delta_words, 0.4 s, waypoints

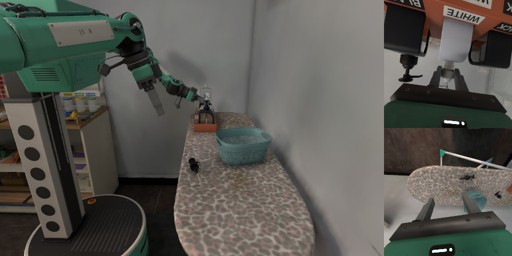R -96 166 616, 33 94 7, -21 0 98, 71. L 81 318 1294, 91 42 4, -3 -1 100, 31. Base. Camera 1170, 0 35 94, 100 1 0

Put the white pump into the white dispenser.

R right 0 tipaway 0 L left 4 down 3 tipright 6 close 9 B500500500
